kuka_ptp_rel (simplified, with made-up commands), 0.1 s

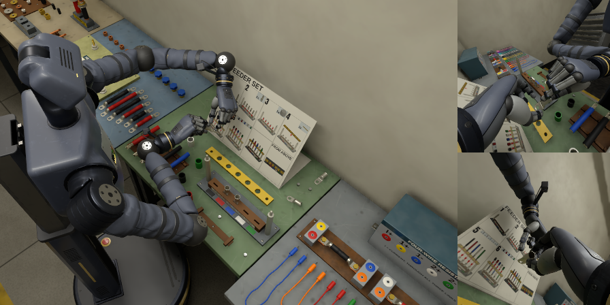R joints 40 6 -92 112 -53 -91 66, 444 113 994, 84 2 -54, 52 28 81, 4, tips 15 33 124, 16 58 126, 7 45 63, -10 43 56, -22 42 51. L joints 61 39 -59 81 118 -85 -40, 479 119 993, -47 -18 -86, -10 98 -15, 17, tips 15 -24 125, 15 -70 125, 7 -43 72, -10 -41 64, -22 -40 58. Torso joints 728. Base. Camera 204 -744 2027, 21 56 -80, 93 -36 0

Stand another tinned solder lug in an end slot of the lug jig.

R: PTP_REL {A1 -0.18, A2 2.07, A3 2.55, A4 4.91, A5 4.83, A6 -0.63, A7 -3.03}
R: GRIP(0.6)
L: PTP_REL {A1 0.35, A2 0.37, A3 -0.36, A4 0.98, A5 -2.17, A6 1.75, A7 1.22}
L: GRIP(17.4)
L: SET_middle({middle_x -0.1, middle_y -0.4, middle_z 1.0})
